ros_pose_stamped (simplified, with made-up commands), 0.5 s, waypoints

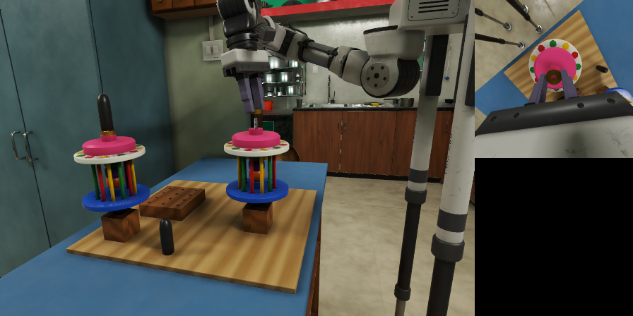R 534 193 1110, -19 8 -98, 38 92 0, 28. Base. Camera 351 862 1172, 31 -92 -25, -95 -31 -4
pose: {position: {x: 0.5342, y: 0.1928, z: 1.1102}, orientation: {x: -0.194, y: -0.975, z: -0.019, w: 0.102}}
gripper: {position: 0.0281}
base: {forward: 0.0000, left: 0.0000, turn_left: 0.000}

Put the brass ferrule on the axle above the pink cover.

pose: {position: {x: 0.5336, y: 0.1922, z: 1.0990}, orientation: {x: -0.194, y: -0.975, z: -0.018, w: 0.103}}
gripper: {position: 0.0004}
